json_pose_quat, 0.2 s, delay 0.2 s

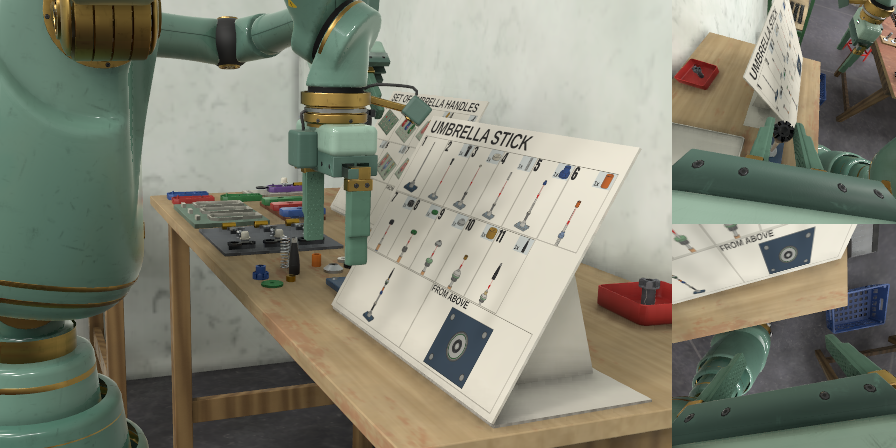R 291 -407 161, 0 0 -100, 0 -100 0, 110. L 473 -61 271, -1 -74 -68, -100 1 0, 27. Base. Camera -28 -1226 353, 36 91 -19, 93 -36 1
{"right": {"position": [0.291, -0.407, 0.161], "rotation": [0.000, -1.000, 0.000, 0.001], "gripper": 0.110}, "left": {"position": [0.473, -0.061, 0.271], "rotation": [0.286, 0.646, -0.649, 0.283], "gripper": 0.027}, "base": [0.000, 0.000, 0.000]}

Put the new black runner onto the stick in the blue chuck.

{"left": {"position": [0.472, -0.060, 0.256], "rotation": [0.286, 0.645, -0.649, 0.284], "gripper": 0.017}}
